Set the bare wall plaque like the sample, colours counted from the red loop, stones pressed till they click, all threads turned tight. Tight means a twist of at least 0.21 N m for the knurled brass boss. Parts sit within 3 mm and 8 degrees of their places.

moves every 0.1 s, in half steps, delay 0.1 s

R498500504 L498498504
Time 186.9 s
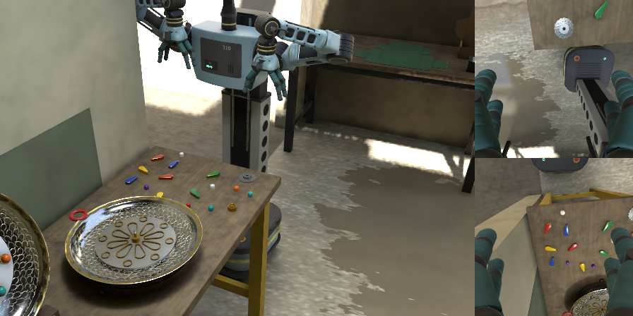C530 R445638664500600500587500451112t519434631i519566631m481566631r481434631e393597718 L525648616500600500413500549112t519566631i519434631m481434631r481566631e590619646

B500501500
B500504500
B499509500
B498514500
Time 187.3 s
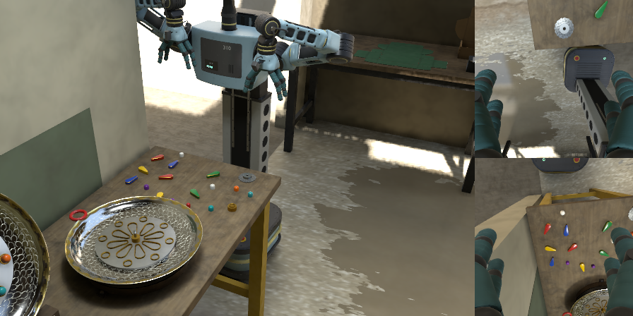C530 R445638664500600500587500451112t519434631i519566631m481566631r481434631e393597718 L525648616500600500413500549112t519566631i519434631m481434631r481566631e590619646

R506498500 B498518500
B498523500
B497527500
L502500501 B496531500
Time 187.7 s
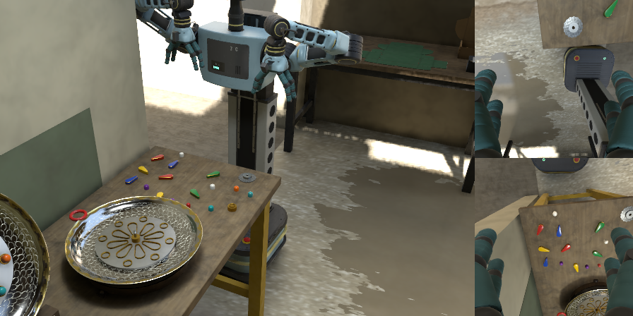C530 R453638660500600500587500451112t519434631i519566631m481566631r481434631e400597715 L533648613500600500413500549112t519566631i519434631m481434631r481566631e597619643

B496534501
B496538501
B496542500
B495546500
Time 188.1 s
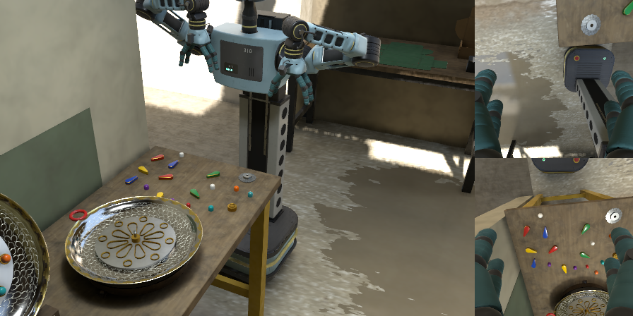C530 R468638654500600500587500451112t519434631i519566631m481566631r481434631e414597709 L548648607500600500413500549112t519566631i519434631m481434631r481566631e611619637

B495549500
B494552500
B494555500
B494557501
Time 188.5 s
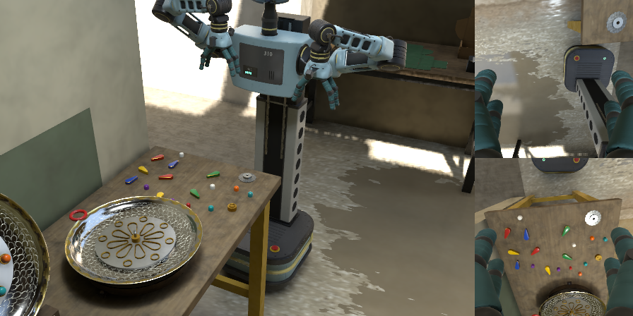C530 R488638645500600500587500451112t519434631i519566631m481566631r481434631e433597700 L568648598500600500413500549112t519566631i519434631m481434631r481566631e630619629

B494559501
B494561501
B493563500
B493565500
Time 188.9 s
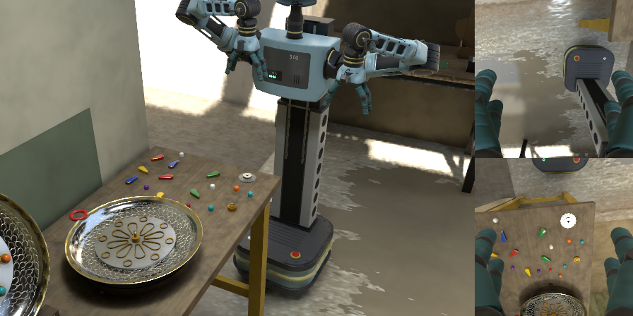C530 R512638634500600500587500451112t519434631i519566631m481566631r481434631e457597690 L592648587500600500413500549112t519566631i519434631m481434631r481566631e654619619

B493566500
B493566501
B493567501
B493567501
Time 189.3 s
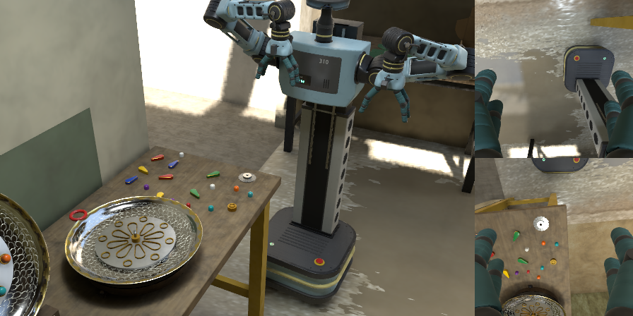C530 R539638623500600500587500451112t519434631i519566631m481566631r481434631e483597679 L619648576500600500413500549112t519566631i519434631m481434631r481566631e681619608

B493567500
B492566500
B492566500
B493565501
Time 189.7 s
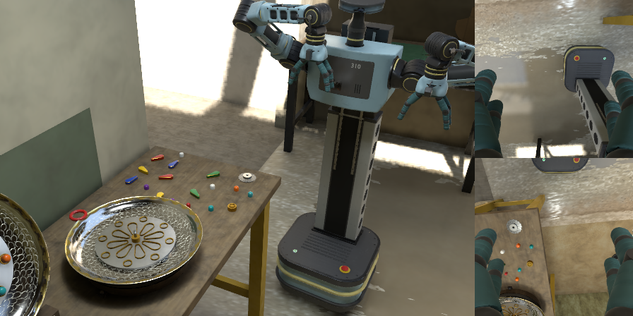C530 R566638611500600500587500451112t519434631i519566631m481566631r481434631e510597667 L646648564500600500413500549112t519566631i519434631m481434631r481566631e708619596

B494563501
B494561500
B494560500
B494558500
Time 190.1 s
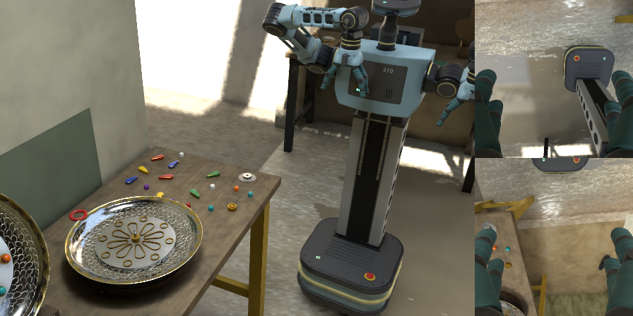C530 R591638600500600500587500451112t519434631i519566631m481566631r481434631e536597656 L671648553500600500413500549112t519566631i519434631m481434631r481566631e733619585

B494555501
B494552501
B494550500
B495547500
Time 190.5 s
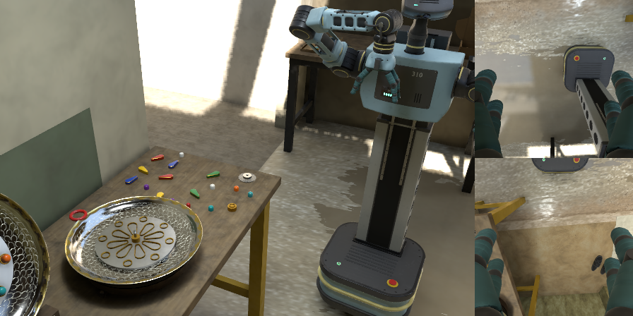C530 R613638591500600500587500451112t519434631i519566631m481566631r481434631e558597646 L694648544500600500413500549112t519566631i519434631m481434631r481566631e756619576

B496543500
B496539500
B496535500
B496531501
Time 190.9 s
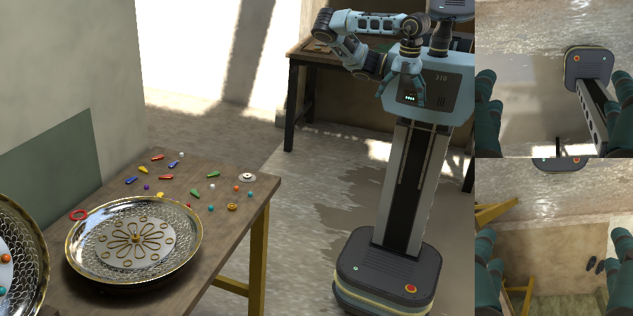C530 R630638584500600500587500451112t519434631i519566631m481566631r481434631e575597639 L710648537500600500413500549112t519566631i519434631m481434631r481566631e773619568

B497527501
B498523500
B498519500
B498515500
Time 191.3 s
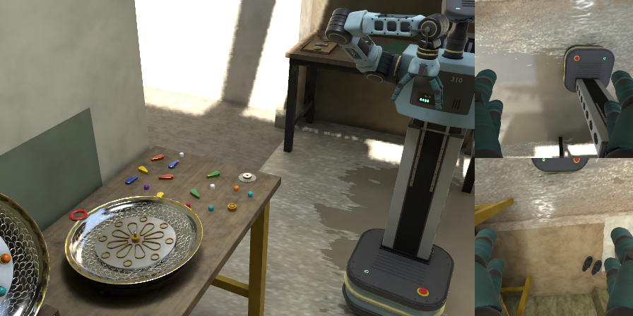C530 R641638580500600500587500451112t519434631i519566631m481566631r481434631e587597634 L721648533500600500413500549112t519566631i519434631m481434631r481566631e785619564

B499510500
B500506500
B501502499
B503500497
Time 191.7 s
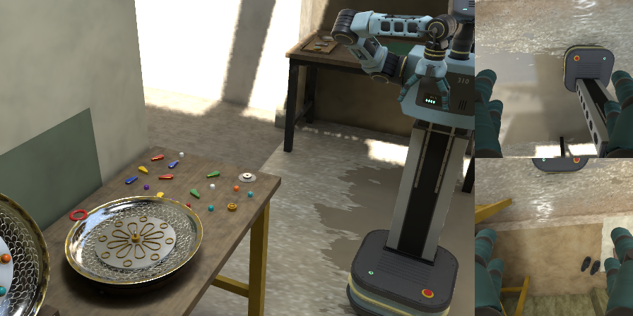C530 R644638578500600500587500452112t519434631i519566631m481566631r481434631e591597632 L725648531500600500413500548112t519566631i519434631m481434631r481566631e789619562

B508501495
B513502492
B518503489
B522503487
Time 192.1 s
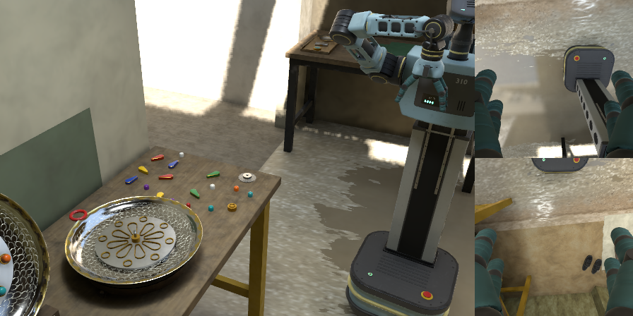C530 R641638576500600500586500450112t519434631i519566631m481566631r481434631e590597630 L721648527500600500414500550112t519566631i519434631m481434631r481566631e787619558

B527504484
B531504481
B535504478
B538505476
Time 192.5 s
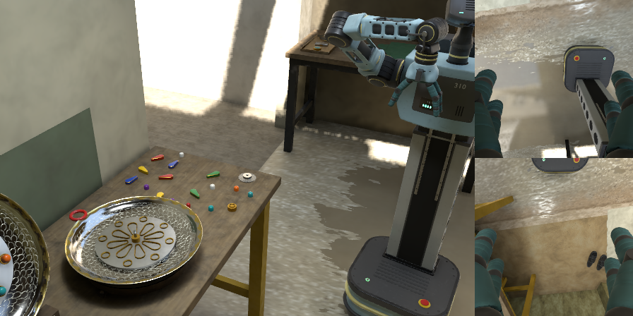C530 R633638567500600500584500445112t519434631i519566631m481566631r481434631e585597625 L710648515500600500416500555112t519566631i519434631m481434631r481566631e778619543

B542505474
B546506473
B549506471
B551506468
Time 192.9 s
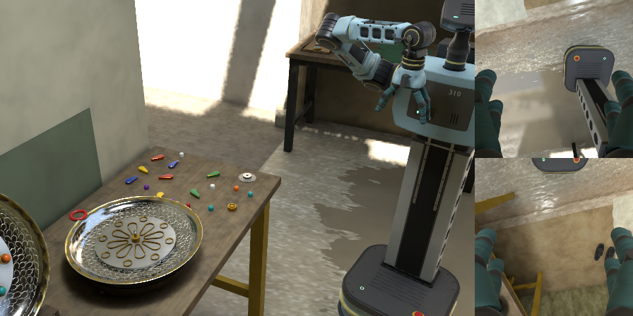C530 R620638555500600500579500439112t519434631i519566631m481566631r481434631e577597617 L692648497500600500421500561112t519566631i519434631m481434631r481566631e763619520

B554506466
B556507465
B558507465
B560507464
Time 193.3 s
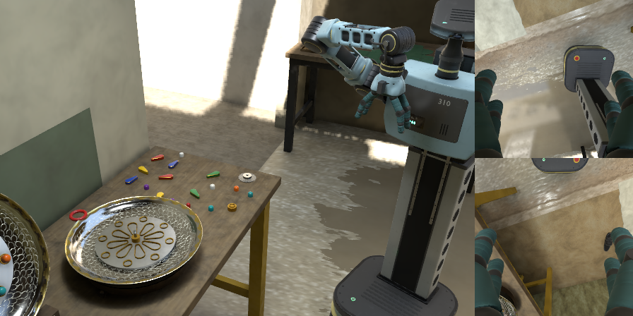C530 R601638541500600500573500431112t519434631i519566631m481566631r481434631e565597607 L667648476500600500427500569112t519566631i519434631m481434631r481566631e740619493

B562507463
B562507461
B563507461
B563507461
